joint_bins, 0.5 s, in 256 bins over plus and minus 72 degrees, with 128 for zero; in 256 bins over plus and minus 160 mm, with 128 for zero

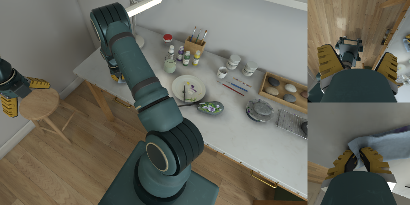R joints 20 57 -22 82 -7 34 15, 528 -482 766, -6 -7 -100, -64 -77 9, 6. L joints -34 46 -3 86 -17 61 42, 537 -90 1046, 0 0 -100, 0 -100 0, 87. Torso joints 110. Camera 44 -58 1492, 26 -44 -86, -86 -51 0

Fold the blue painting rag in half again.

134 118 134 134 130 128 120 3 128 128 128 128 128 128 128 254 128
